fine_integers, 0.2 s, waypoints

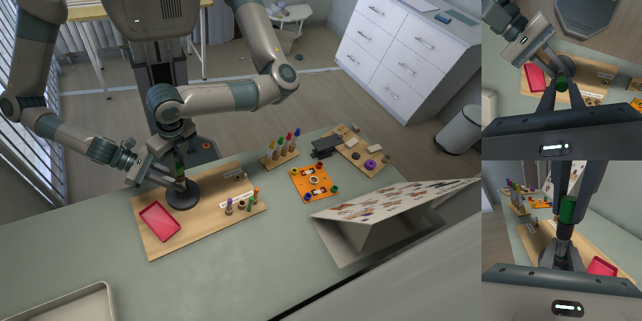R 522 -67 93, 50 77 -41, 84 -54 0, 25. L 520 -71 181, 0 1 -100, -44 90 1, 28. Base. Camera 992 -122 847, -53 29 -80, 39 92 8
52157,-6715,9257,-19955,-10830,-12940,2525,51971,-7053,18062,-7117,30597,83,2761,0,0,0

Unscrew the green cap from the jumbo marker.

52139,-6732,9252,-19975,-10788,-12952,0,51922,-7067,18037,-16238,26913,97,1768,-4,3,0
